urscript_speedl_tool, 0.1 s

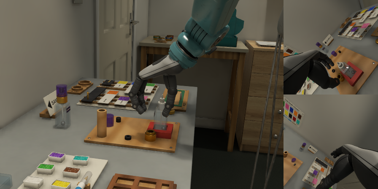R 31 -29 888, 0 100 0, -95 0 31, 96, tips 15 -12 123, 21 106 124, 4 106 125. L 37 249 696, -2 100 -1, 94 1 -35, 42, tips 15 -18 124, 24 -75 125, 6 -75 125. Camera 332, 1 29 96, 100 -4 0

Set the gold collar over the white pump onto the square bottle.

speedl(in_tool([0.000, 0.000, 0.000, 0.00, 0.00, 0.00]), a=5) # right
rq_move(0) # right
set_thumb([0.000, 0.000, 0.000]) # right
set_index([0.000, 0.000, 0.000]) # right
set_middle([0.000, 0.000, 0.000]) # right
speedl(in_tool([-0.020, -0.003, 0.072, -0.01, 0.02, 0.21]), a=5) # left
rq_move(146) # left
set_thumb([0.000, 0.000, 0.000]) # left
set_index([0.000, 0.000, 0.000]) # left
set_middle([0.000, 0.000, 0.000]) # left
